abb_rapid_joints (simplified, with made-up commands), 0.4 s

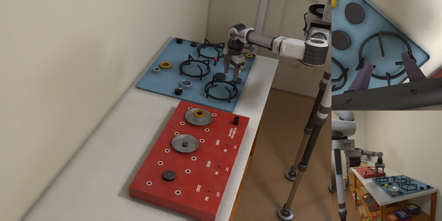R joints -95 102 92 124 82 81 101, 574 218 116, 0 1 -100, -78 63 0, 59. Torso joints 633. Base. Camera 316 1848 1164, 26 -74 -62, -93 -36 4
MoveAbsJ [-95.3,102.2,92.2,124.3,81.5,81.4,100.9], v10, fine, tool0;
g_MoveTo 59.4;
Set_torso [633.1];
Set_base [0.0,0.0,0.0];

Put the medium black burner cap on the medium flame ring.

MoveAbsJ [-88.1,101.0,95.6,135.1,86.4,78.4,91.3], v300, fine, tool0;
Set_base [-0.2,0.0,0.0];
